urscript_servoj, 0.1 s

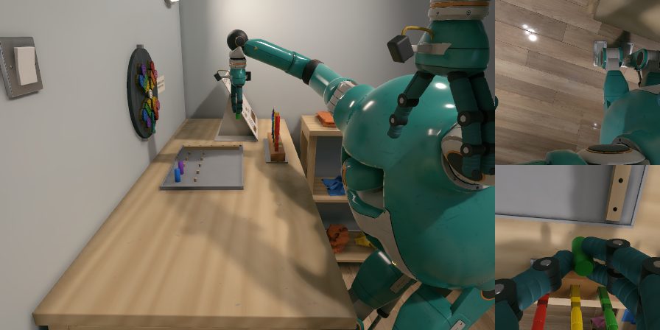R joints -39 87 87 99 -82 111 -84, 299 -590 185, -1 -5 -100, -8 -100 5, 5, tips 0 -10 145, 12 11 146, -12 13 147. L joints 169 106 -82 131 -35 115 -17, 242 285 310, 0 0 -100, 0 -100 0, 126, tips 0 75 145, 12 -74 147, -12 -74 147. Torso joints 363. Base. Camera 580 645 441, -23 -91 -35, -97 25 0
servoj([-0.6809, 1.5232, 1.5203, 1.7294, -1.4288, 1.9410, -1.4660]) # right
rq_move(244) # right
set_thumb([0.000, -0.010, 0.145]) # right
set_index([0.012, 0.011, 0.146]) # right
set_middle([-0.012, 0.013, 0.147]) # right
servoj([2.9531, 1.8432, -1.4279, 2.2837, -0.6066, 2.0147, -0.3021]) # left
rq_move(0) # left
set_thumb([0.000, 0.075, 0.145]) # left
set_index([0.012, -0.074, 0.147]) # left
set_middle([-0.012, -0.074, 0.147]) # left
set_torso([0.363])
set_base([0.000, 0.000, 0.0000])

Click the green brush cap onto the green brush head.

servoj([-0.8194, 1.4533, 1.6655, 1.7633, -1.3918, 1.9676, -1.3383]) # right
rq_move(255) # right
set_thumb([0.000, 0.004, 0.138]) # right
set_index([0.012, 0.001, 0.142]) # right
set_middle([-0.012, -0.001, 0.141]) # right
servoj([2.9520, 1.8442, -1.4286, 2.2854, -0.6076, 2.0135, -0.3026]) # left
set_base([0.000, 0.000, -0.0001])
